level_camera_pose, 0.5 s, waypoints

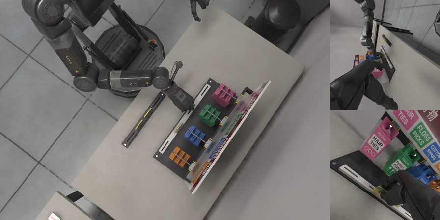R 106 1227 185, 14 97 -21, 80 -24 -55, 0, tips 15 39 124, 24 54 126, 6 54 124, -10 43 56, -22 42 51. L 180 1101 595, 53 75 -40, 60 0 80, 96, tips 15 12 123, 24 -106 124, 7 -107 125, -10 -40 65, -21 -39 59. Base. Camera 1302, 0 99 13, 100 0 0
R527807296514597479580476445000t500500500i500500500m500500500r500500500l500500500 L545775399553575460560500580096t500500500i500500500m500500500r500500500l500500500 B500500500

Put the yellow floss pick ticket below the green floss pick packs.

R533810294514597478580476445000t502514495i498493497m499494497 Lt500499500m500500499
